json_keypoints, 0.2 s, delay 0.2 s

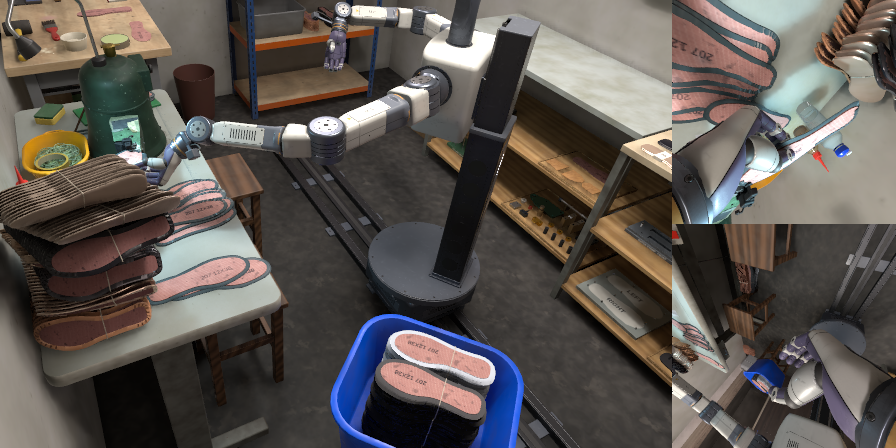R 535 -113 925, -41 91 1, 12 7 -99, 46, tips 15 16 125, 21 77 126, 4 78 126, -12 78 122, -27 81 109. L 643 791 909, 78 63 4, 6 -14 99, 0, tips 16 -37 124, 23 -52 126, 5 -50 124, -12 -47 122, -28 -49 110. Base. Camera -294 1535 1706, 31 -69 -65, -89 -46 6
{"right": {"points": [584.8, -222.4, 923.0, 531.1, -115.5, 957.6, 539.0, -110.9, 891.8], "thumb": [15.1, 16.0, 124.6], "index": [21.1, 77.2, 125.8], "middle": [3.5, 77.7, 125.7], "ring": [-12.4, 78.2, 121.5], "little": [-27.1, 80.5, 109.2]}, "left": {"points": [550.0, 715.5, 904.0, 643.7, 789.6, 918.6, 642.5, 792.4, 898.9], "thumb": [15.8, -37.1, 124.4], "index": [22.5, -52.0, 126.1], "middle": [4.7, -50.0, 123.5], "ring": [-11.8, -47.0, 121.9], "little": [-27.8, -48.9, 109.6]}, "base": [0.0, 0.0, 0.000]}

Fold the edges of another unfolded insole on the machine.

{"right": {"points": [584.8, -222.5, 922.9, 531.2, -115.6, 957.5, 539.0, -111.0, 891.8], "thumb": [15.1, 16.1, 124.6], "index": [21.1, 77.4, 125.9], "middle": [3.6, 77.9, 125.8], "ring": [-12.4, 78.3, 121.5], "little": [-27.4, 79.9, 109.1]}, "left": {"points": [541.3, 722.4, 903.6, 644.8, 782.2, 918.2, 644.0, 785.2, 898.5], "thumb": [15.8, -53.3, 118.4], "index": [20.0, -42.6, 122.3], "middle": [4.9, -47.1, 122.1], "ring": [-11.1, -42.9, 119.8], "little": [-27.7, -48.9, 109.6]}, "base": [0.1, -0.1, 0.000]}
